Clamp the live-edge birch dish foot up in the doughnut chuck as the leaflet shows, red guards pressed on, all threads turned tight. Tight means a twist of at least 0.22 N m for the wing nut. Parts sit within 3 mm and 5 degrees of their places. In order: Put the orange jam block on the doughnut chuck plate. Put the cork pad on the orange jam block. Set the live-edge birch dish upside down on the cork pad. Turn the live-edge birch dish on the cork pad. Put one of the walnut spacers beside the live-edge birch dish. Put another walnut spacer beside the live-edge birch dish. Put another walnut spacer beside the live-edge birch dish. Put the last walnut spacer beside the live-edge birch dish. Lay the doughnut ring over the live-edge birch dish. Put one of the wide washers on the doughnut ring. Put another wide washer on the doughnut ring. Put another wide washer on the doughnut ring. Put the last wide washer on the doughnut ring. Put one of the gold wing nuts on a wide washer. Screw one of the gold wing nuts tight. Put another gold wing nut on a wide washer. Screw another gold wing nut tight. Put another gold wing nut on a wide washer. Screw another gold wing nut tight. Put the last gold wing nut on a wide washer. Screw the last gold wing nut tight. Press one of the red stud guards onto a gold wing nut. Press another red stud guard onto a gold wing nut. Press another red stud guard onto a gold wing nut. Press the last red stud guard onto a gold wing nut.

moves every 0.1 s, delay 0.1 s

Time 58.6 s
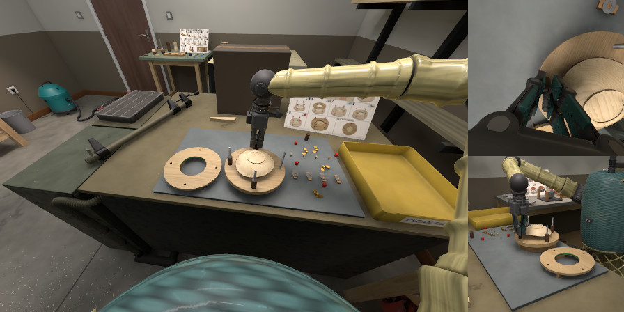C543 R523603378500600500487500401013e628526322

R500500500500500500512
hold
hold
hold
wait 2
R500480500
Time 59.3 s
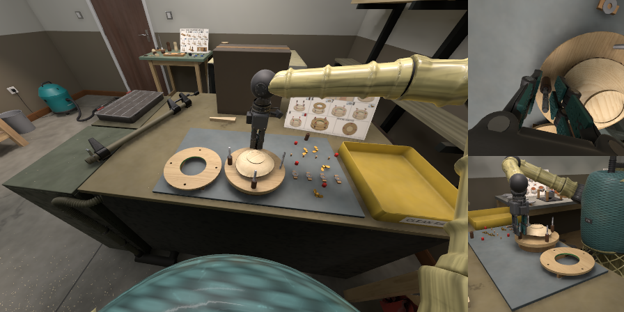C543 R523603378500600500487500401025e628527322

R501460501500501500500e499484492
R506451502500505500500e501483489
R515456507500509500504e505484486
R530468515500512500500e511490484
R543481521499513500507e517499484
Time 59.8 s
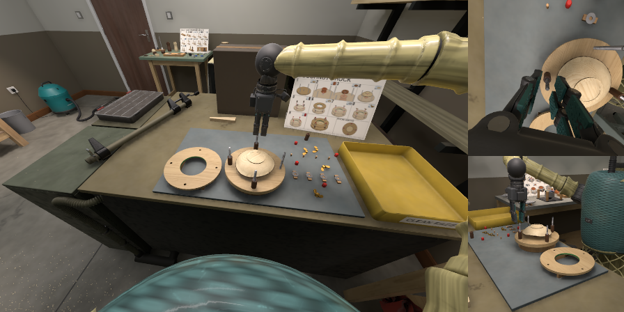C543 R526585380500600501480501402025e629519317

R549493525499514500500e520505485
R550500525500514499500e519507487
R550505525500513499500e518509489
R550508525500512500504e516510490
R550512525500512500500e515511491
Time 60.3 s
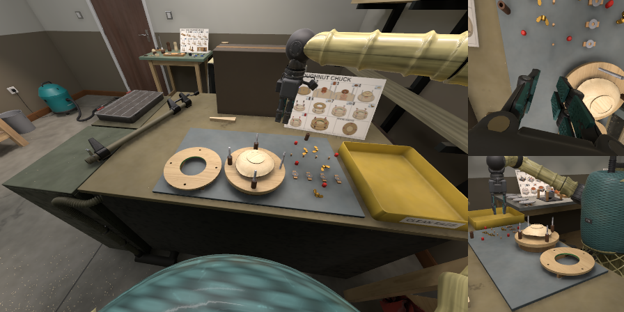C543 R552580392500600500456500410032e639522310

R549514524501513499500e513512493
R548517524501513499503e512513495
R546520523500513499500e510513497
R545525522500513499500e509515499
R542530521501513499500
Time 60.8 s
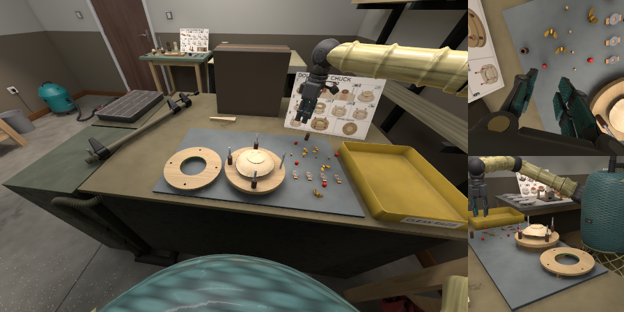C543 R578589406499600499436499423039e646529306

R535535518501514499500
R525536513501513499500
R512524507501508500500e503510502
R503508502e502506501
Re501502500
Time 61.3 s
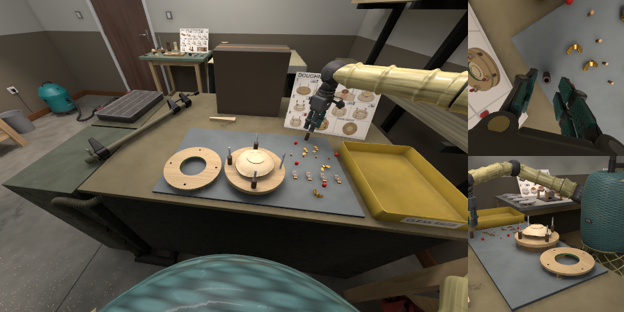C543 R595605414500600500421499439039e649536307

hold
R498502500500500499493
R497514500
R496525500
R497526500
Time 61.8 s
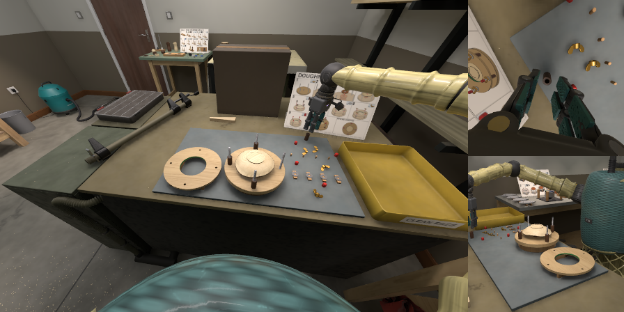C543 R594608414500600500420500439032e649537308

R499521500e502511503
R499511499
R499503499500500500477
hold
hold
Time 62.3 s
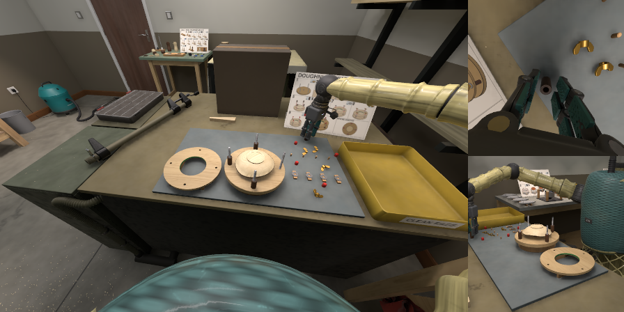C543 R594617414500600500420500439031e649541309

hold
hold
R500499500500500500495
hold
hold
R499500500
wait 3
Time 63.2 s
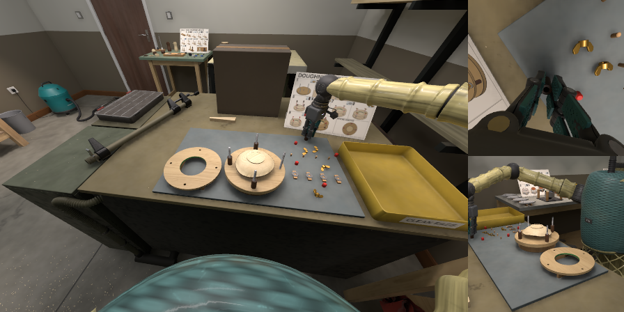C543 R594617414500600500420500439014e649541309

R497476497500496500500
R493454492500493500500e500482491
R484445483500490500500e501480488
R477451475500487500500e502481487
R471459468500486500500e502481487
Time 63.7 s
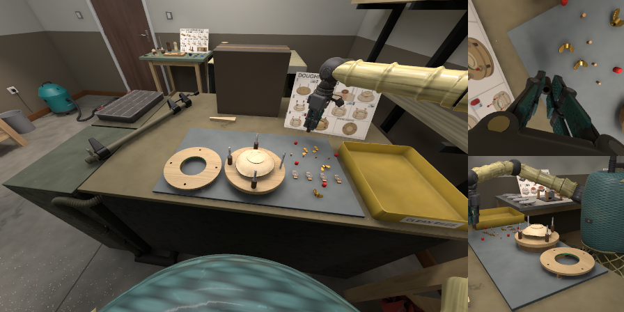C543 R589599409500600501428501430014e650534306

R466464463499487500500e502483487
R464469460499487500500e501485489
R462474459499487500500e500486490
R461478457499487500500e499487492
R460481457499488500500e498488494
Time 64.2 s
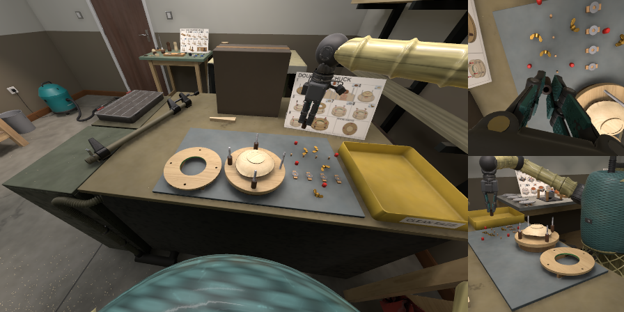C543 R571581388501600501448501415014e651525298

R459484457499488501500e496488496
R459487456499487501500e495488497
R458490454499486500500e493489500
R459495456499486500500e492490502
R466502464499488501500e493494504
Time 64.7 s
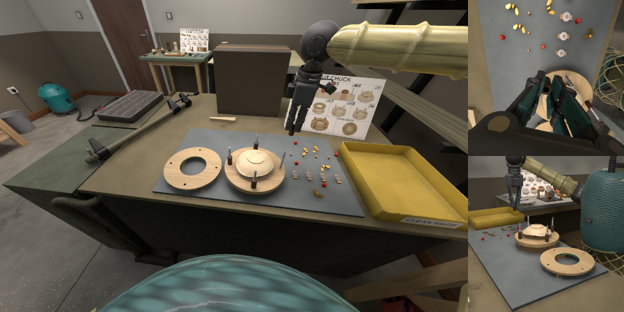C543 R549574364501600501470502405014e649518296

R475508473499489501500e495499506
R482510481499491501500e496501506
R487508486499494500500e497501505
R492504491499497500500
R495502495499498500500
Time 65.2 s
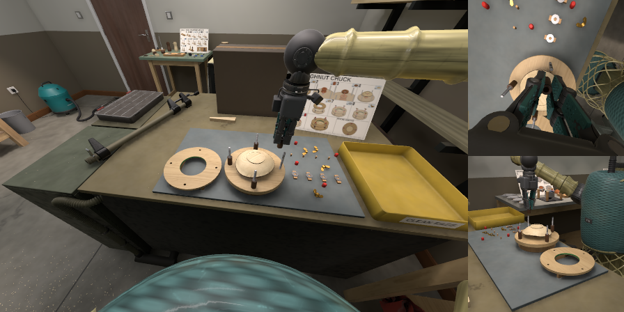C543 R538578352501600501486501401014e646517298

hold
hold
hold
R512502498
R522505497
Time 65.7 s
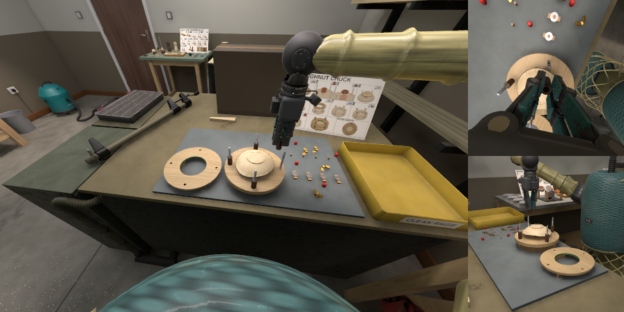C543 R538578351501600500487500401014e645517299

R517506497
R505507499
R498506500
R499504500
R501503500
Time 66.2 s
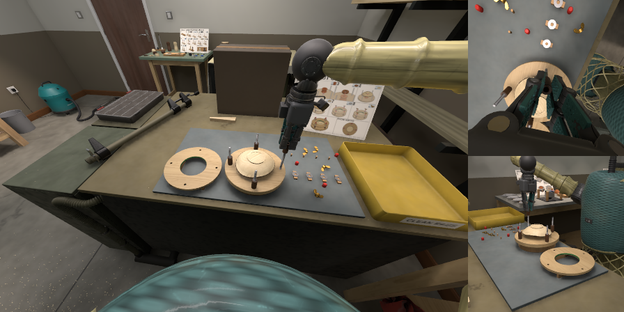C543 R544581350501600500487500401014e650519295

R500503500
R499503500
R499502500
R500501500
hold
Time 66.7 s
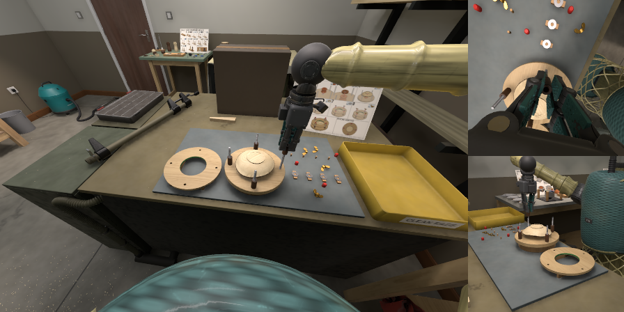C543 R544583351501600500487500401014e650520295

hold
R499511500e502508503
R499522500e504512505
R500526500e503511505
R500524500e503509504
R499525499e502510505
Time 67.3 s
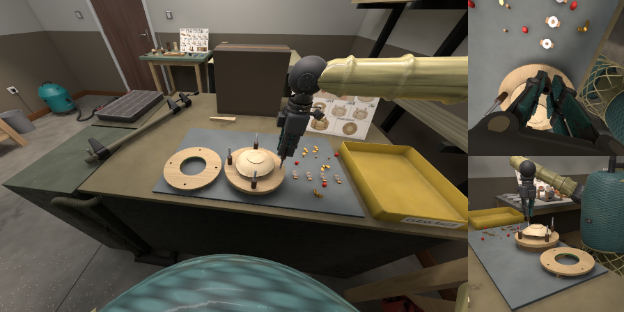C543 R544590350500600500487500401014e651523297

R499525500e502510505
R500521501
R500515500
R499508500
hold
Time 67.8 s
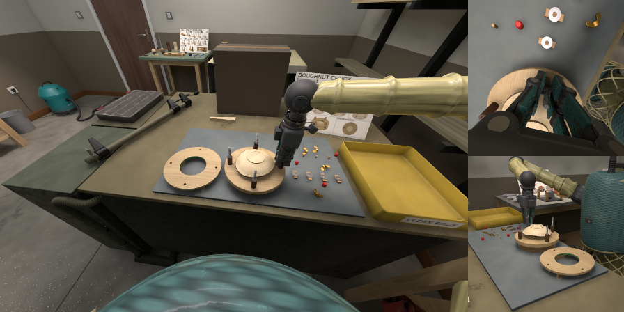C543 R544602351500600500487500401014e651528300

hold
hold
hold
R500500499500500500511
hold
hold
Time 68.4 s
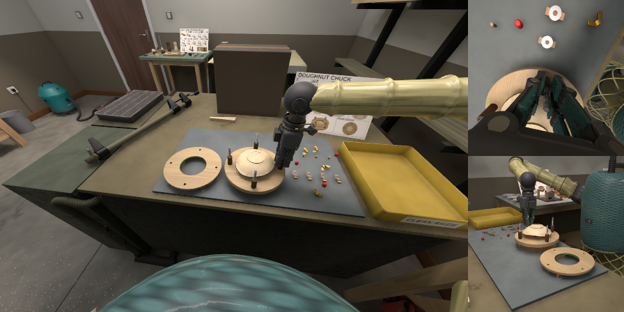C543 R544603350500600500487500401017e651528300

hold
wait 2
R500478500
R497458501500499500509e499484492
R484453503501495500500e489482502
R470462508500491500518e477480515
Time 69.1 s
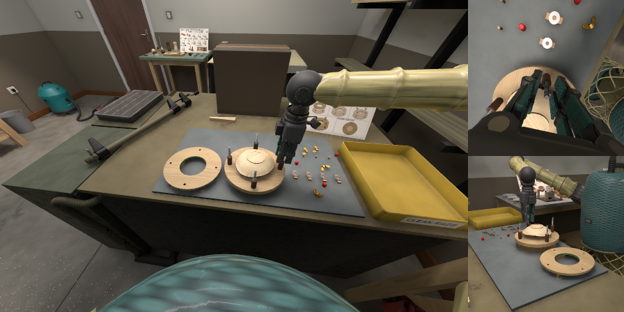C543 R543594351500600500488500401026e651524298

R456475513499488500500e465481528
R446485515500488500508e456485537
R440493515500488500500e451489540
R440498516500488500508e449492539
R440501516500489500500e448495537
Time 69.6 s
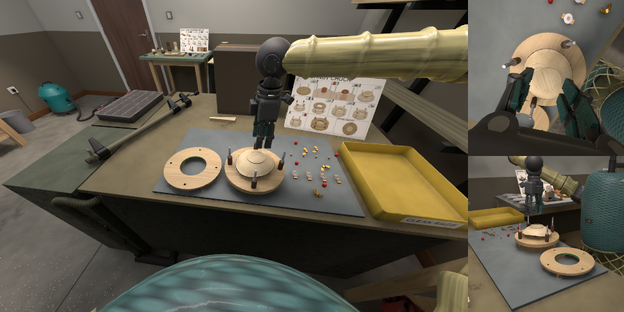C543 R520581357500600500508500400052e631515313

R440503516501489501509e448498534
R440505516501489501500e448501532
R440507516501489501508e447504530
R441510516501489501500e446507528
R442513515500489501506e446509525
